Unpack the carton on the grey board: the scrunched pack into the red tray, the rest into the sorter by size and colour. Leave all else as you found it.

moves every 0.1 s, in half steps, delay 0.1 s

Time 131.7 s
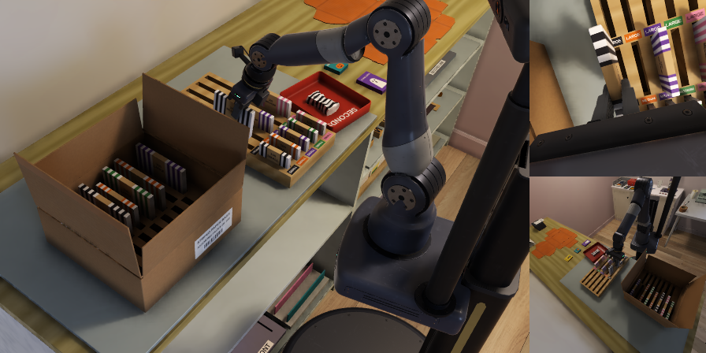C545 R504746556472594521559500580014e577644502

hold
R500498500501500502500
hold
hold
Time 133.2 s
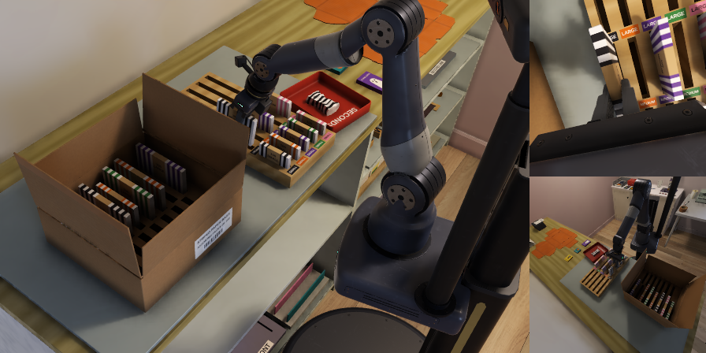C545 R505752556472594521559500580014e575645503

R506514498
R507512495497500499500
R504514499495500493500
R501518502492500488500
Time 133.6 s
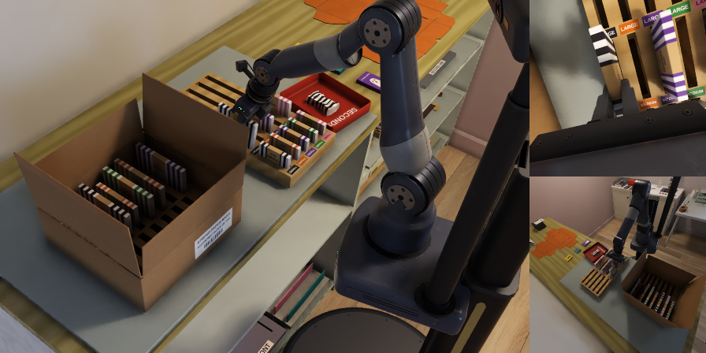C545 R506755556472594520560500580014e574646504

R500528500492500490500
R500532500494500494500
R502530499496500495500
R502524499
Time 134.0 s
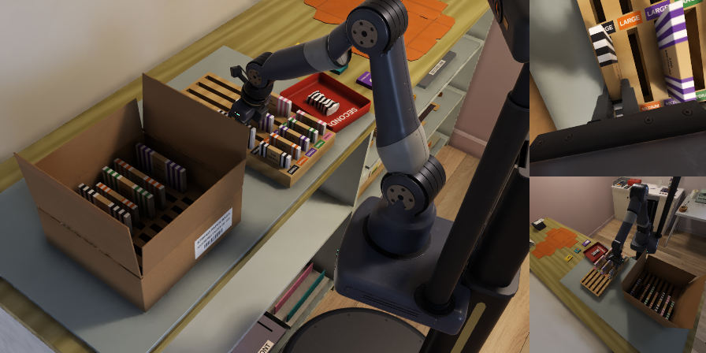C545 R505761556478596516560500580014e569649508

R502514499
hold
hold
R502500499500500500511
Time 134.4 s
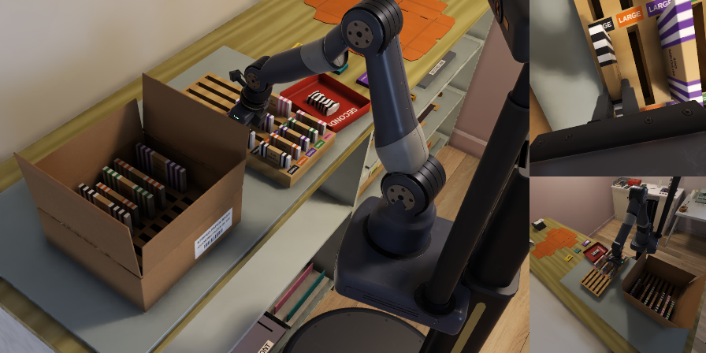C545 R505764556479596516560500580014e567650510

hold
hold
hold
R502484499
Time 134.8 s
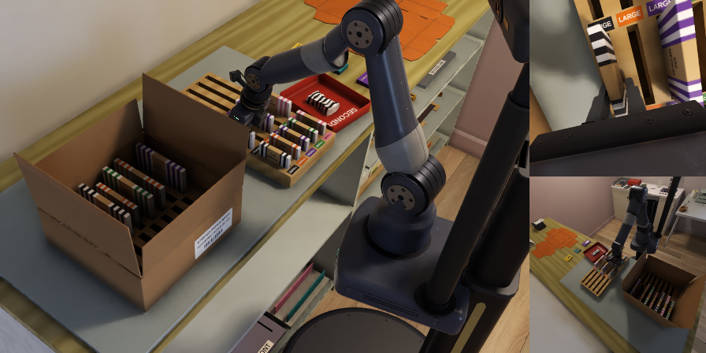C545 R505764556479596516560500580025e567650510

R502460499
R499434498
R494412494
R483402483501500497527
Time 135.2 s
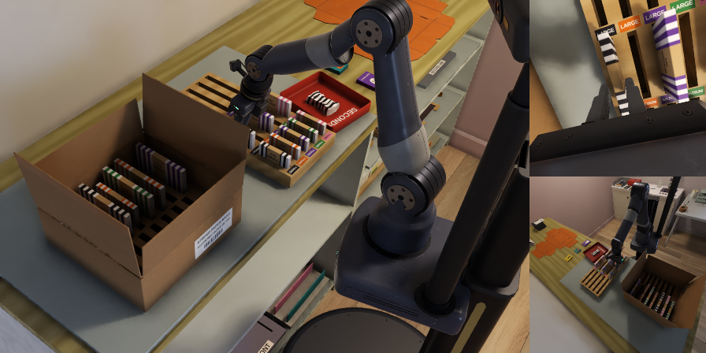C545 R505754556479596516560500580025e571648507

R468406469
R458412460503500497500
R458414458
R456414458504500499500
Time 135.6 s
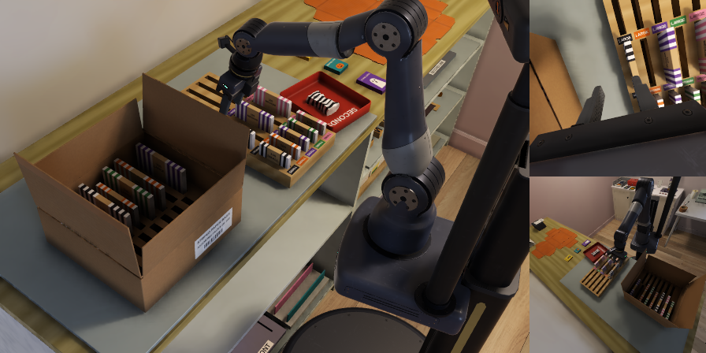C545 R498733549481597518559497580049e576644499

R455414457504500499500
R455418457503500497500
R455418457
R449422452501500497500
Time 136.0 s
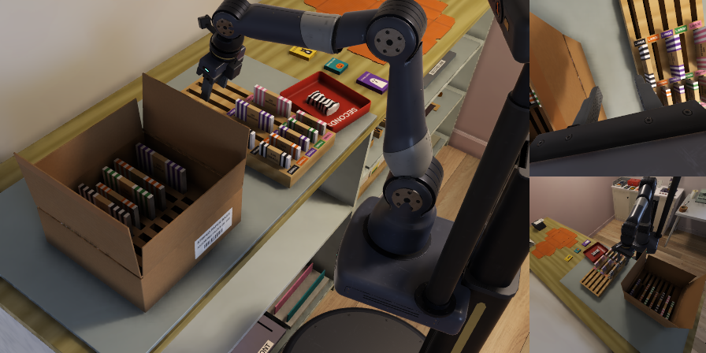C545 R488714539482596520560494580052e575644495

R445430447503500497500
R440448438505500496500
R436472433506500498500
R436506433505500496500
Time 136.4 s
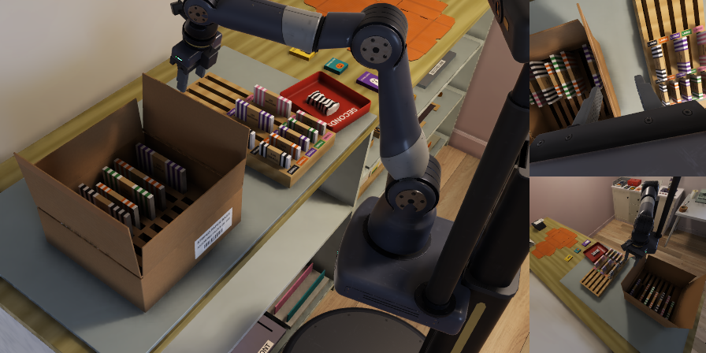C545 R475701527485596523560490580052e567646493

R443546440505500496500
R454574455505500496500
R466590465
R477596476502500499500
